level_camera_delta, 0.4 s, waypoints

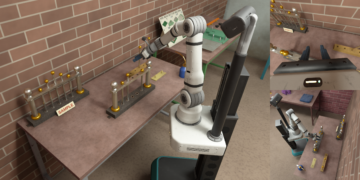R 13 769 1451, -73 64 22, 30 1 95, 37. Base. Camera 1864, 1 58 81, 100 -1 0

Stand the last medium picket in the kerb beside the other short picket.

R519496654501521500500 B500500500
